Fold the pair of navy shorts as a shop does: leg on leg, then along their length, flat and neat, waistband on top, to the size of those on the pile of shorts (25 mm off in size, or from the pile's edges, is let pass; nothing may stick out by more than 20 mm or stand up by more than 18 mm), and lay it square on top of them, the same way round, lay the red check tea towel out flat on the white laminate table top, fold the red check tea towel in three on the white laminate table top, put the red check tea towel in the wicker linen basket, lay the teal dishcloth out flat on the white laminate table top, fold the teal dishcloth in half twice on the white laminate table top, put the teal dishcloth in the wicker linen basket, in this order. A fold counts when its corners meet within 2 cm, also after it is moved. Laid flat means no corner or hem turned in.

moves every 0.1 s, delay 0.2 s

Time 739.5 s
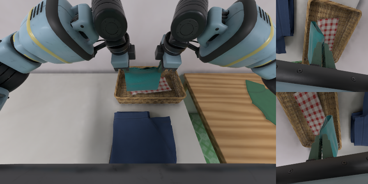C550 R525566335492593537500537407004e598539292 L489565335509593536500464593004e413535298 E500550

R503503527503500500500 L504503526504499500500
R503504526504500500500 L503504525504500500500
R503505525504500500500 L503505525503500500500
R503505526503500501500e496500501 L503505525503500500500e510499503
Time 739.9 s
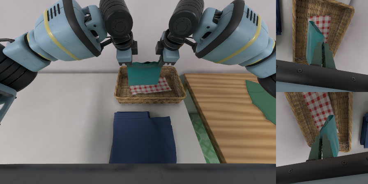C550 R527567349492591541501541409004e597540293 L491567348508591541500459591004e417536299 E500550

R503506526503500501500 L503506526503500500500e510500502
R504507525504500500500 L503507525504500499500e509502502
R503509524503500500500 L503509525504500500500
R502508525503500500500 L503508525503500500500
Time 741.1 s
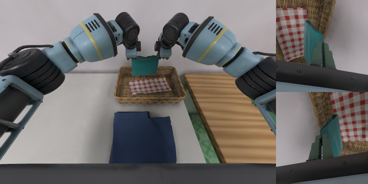C550 R530577380491585553501553415004e587545297 L494577379508585552500448585004e433541301 E500550

R500515513 L500515513
R500511509 L500511510501500500500
R499505505 L500505505
L499502501501500500500
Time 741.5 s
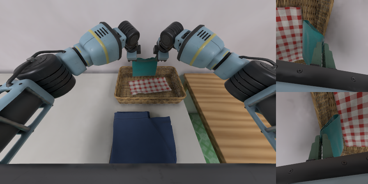C550 R531586388491584554501554416004e582548298 L495585388508584553500447585004e439544301 E500550

hold
L500500500
R501500500
hold
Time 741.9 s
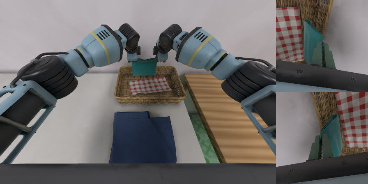C550 R530587390491584554501554416004e580549298 L495587389508584554500445584004e440545301 E500550

hold
hold
L501499500
hold
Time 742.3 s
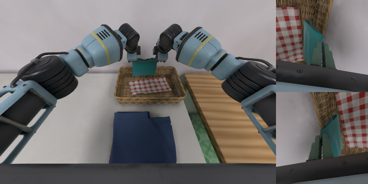C550 R531587390491584554501554416004e580549298 L495587389508584554500446584004e440545301 E500550

hold
hold
hold
hold
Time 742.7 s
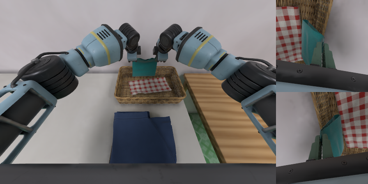C550 R531587390491584554501554416004e580549298 L495586389508584554500446584004e441545301 E500550

hold
hold
hold
hold
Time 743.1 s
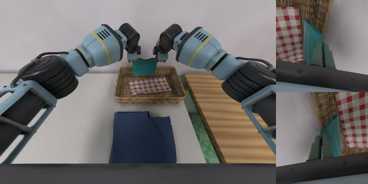C550 R531587390491584554501554416004e580549298 L495586389508584554500446584004e441545301 E500550

hold
hold
hold
hold
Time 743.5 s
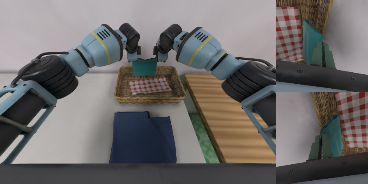C550 R531587390491584554501554416004e580549298 L495586389508584554500446584004e441545301 E500550

hold
hold
hold
R500503500 L500503500
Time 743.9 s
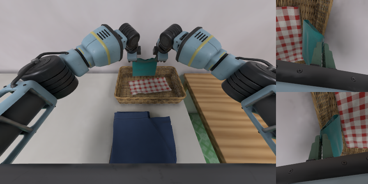C550 R531587390491584554501554416004e580549298 L495586389508584554500446584004e441545301 E500550

R500507500 L500507500
R500511500 L500511500
R500514500 L500513500
R500515498 L500515498
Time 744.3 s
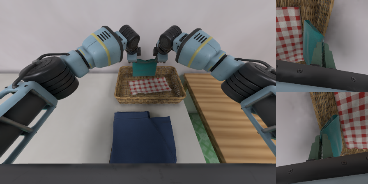C550 R531589390491584554501554416004e580549298 L495588389508584554500446584004e441546301 E500550

R500515497 L500515497
R500514495e506504498 L500514495
R500513493 L500513493e492504500
R500512492 L500514492
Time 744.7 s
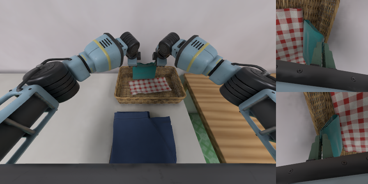C550 R531596389491584554501554416004e581553298 L495594388508584554500446584004e440549301 E500550

R500513492 L500512492
R501513492 L500513491
R500513491 L500512491
R500512491 L500512491
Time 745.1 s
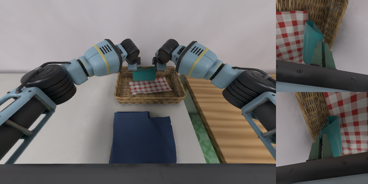C550 R531601385491584554501554416004e584555296 L495600385508584554500446584004e437552301 E500550

R500511491 L500512491
R500512490 L500512491499500500500
R500512490499500500500 L500512490
R500511490 L500512490
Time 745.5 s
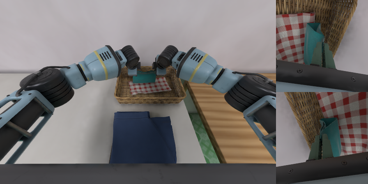C550 R531606381491584554501554416004e587558295 L495605381508584554500446584004e433555300 E500550

R500512490 L500512490
R500512490499500500500 L500511490499500500500
R500511490 L500511489
R500511489 L500511489499500500500
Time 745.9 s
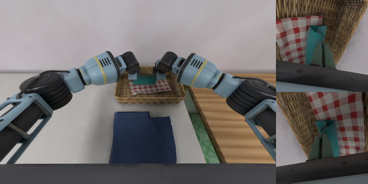C550 R531611377491584553501554416004e590561294 L495610377508584554500446584004e431558299 E500550

R501511489499500500500 L500511489
R501510489 L501510489499500500500
R500510489499500500500 L500510489
R500509491 L500509492499500500500
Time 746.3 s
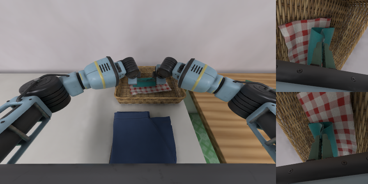C550 R531615373491585552501553415004e592564292 L495614372508585552500447585004e428560299 E500550

R500506494 L500506494
R500503497 L500503497
hold
hold
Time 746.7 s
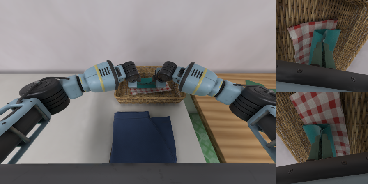C550 R531619369491585551501552414004e594566291 L495618368508585551500448586004e427563298 E500550

hold
R500498499499500500500 L500498498
R500497496 L500497496499500500500
R500496494499500500500 L500496494e497494501
R500496492498500500500 L500495493498500500500
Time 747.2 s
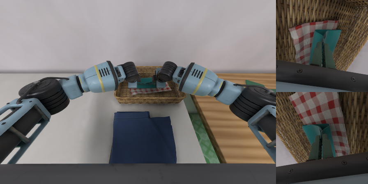C550 R531619368491586551501551414004e594566290 L495618367508586551500449586004e427563298 E500550

R500495492 L500495492498500500500
R500496491498500500500 L500497491498500500500
R500497491498500500500 L500498491498500500500
R500498491498500500500 L500498490498500500500
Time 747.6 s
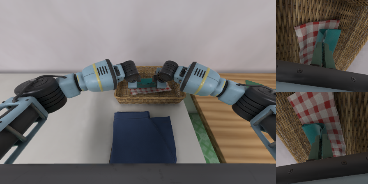C550 R531617365491587549501549413004e595565290 L495616364508587549500451587004e425561298 E500550

R500500490498500500500e504496500 L500500490498500500500
R500501490498500500500 L500501490498500500500
R500501492498500500500 L500501492
R501501494 L501500495499500500500
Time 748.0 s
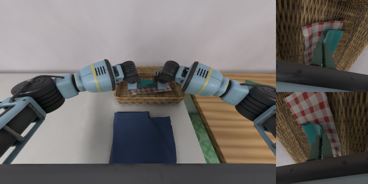C550 R531616361491588547500547412004e597564290 L495615360508588547500453588004e423561298 E500550

L500501497
hold
L500500500
hold
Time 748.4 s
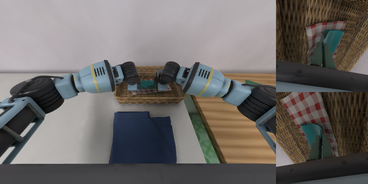C550 R531617358491589545500546411004e598563289 L495616358508589545500454589004e423561298 E500550

hold
R500501499 L500501499
R500502498 L500503498499500500500
R500505496499500500500 L500505496
R500507495 L500506495
R500508494499500500500 L500507494499500500500
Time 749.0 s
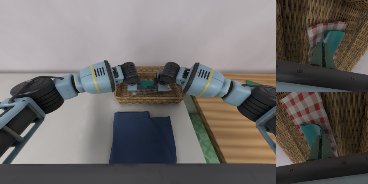C550 R531617358491589545500545411004e598564289 L495616357508589545500455589004e423561298 E500550

R500507494499500500500 L500508494
R500507495499500500500 L500508495499500500500
R500508495498500500500 L500508496498500500500
R500509495498500500500 L500508495498500500500
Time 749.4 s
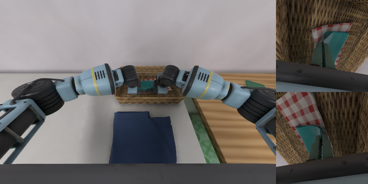C550 R531620355491589544500544410004e599565288 L495620355508590544500456590004e422563297 E500550

R500509495498500500500 L500509495498500500500
R500507496 L499507496
R500505497499500500500 L500505497499500500500
L500503498499500500500
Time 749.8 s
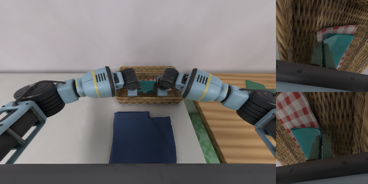C550 R531624354491590542500542409004e599567288 L495623353508591542500458591004e422565297 E500550

R500501499
hold
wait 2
R500499499499500500524 L500499499499500500524
R500499498 L500499498
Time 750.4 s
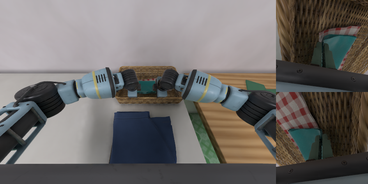C550 R531625353491591541500541409004e599568287 L495624352508591541500459591004e422565296 E500550

R500498498499500500500 L500499497499500500500
R500499497 L500499497
R500499498499500500500
hold
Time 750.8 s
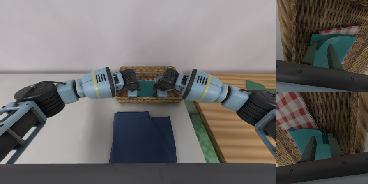C550 R531625352491591540500540408028e599567287 L495624351508591540500460592028e422565296 E500550

hold
hold
R500498499 L500498499499500500500
R500495498 L500495498
R500492497499500500500 L500492497
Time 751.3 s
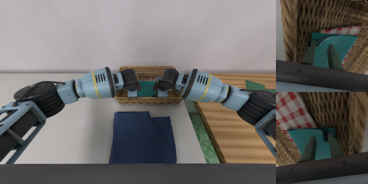C550 R531625351491592539500539408028e599567287 L495624351508592539500461592028e422565296 E500550

R500491496 L500491496499500500500
R500490496 L500490496
R501490497499500499500 L500490497
R500489498 L500489497499500500500e498491502
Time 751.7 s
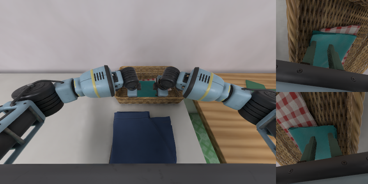C550 R531622350491592538500538408028e600566287 L495621350508592538500462592028e421564297 E500550

R499489498498500500500 L500489498498500500500
R500489498 L500489499
R500489499499500500500 L501489499499500500500
R500489499498500500500 L500489499498500500500
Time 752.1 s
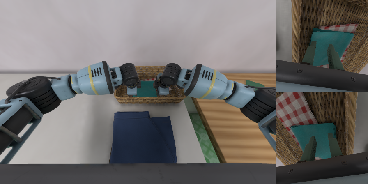C550 R531617349491593537501537407028e600564288 L495616349508593537500463593028e420561297 E500550

R500490499 L500490499
R500492499499500500500 L500492499
R500494500 L500494499499500500500
R500496500 L500496500
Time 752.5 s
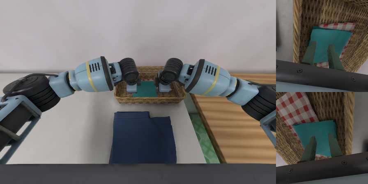C550 R531613349491593535500535406028e600562289 L495612348508593535500465594028e421558298 E500550

hold
hold
R500497500500500501540 L499498499500500499540
R500494499500499502540 L498495499500500498540
